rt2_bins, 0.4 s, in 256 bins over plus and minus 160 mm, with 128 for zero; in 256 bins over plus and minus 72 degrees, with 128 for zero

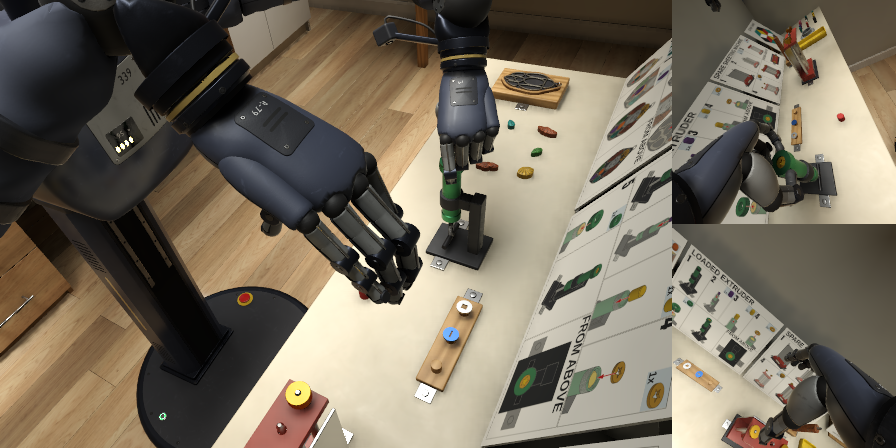R 577 -189 1194, 0 0 -100, 100 0 0, 96, tips 15 -12 123, 21 106 124, 4 106 125, -13 107 122, -28 104 102. L 564 143 986, 0 0 -100, -36 93 0, 18, tips 23 -23 107, 19 -68 108, 7 -45 62, -10 -42 56, -22 -41 51. Camera 736 -403 1489, -41 56 -72, 88 45 -15

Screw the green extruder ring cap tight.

0 128 128 128 128 128 128 0 128 128 128 128 128 128 128 128 128 128 128 128 128 128 128 128 128 128 128 128 128 174 125 135 128 126 120 127 128 128 132 128 128 131 128 128 130
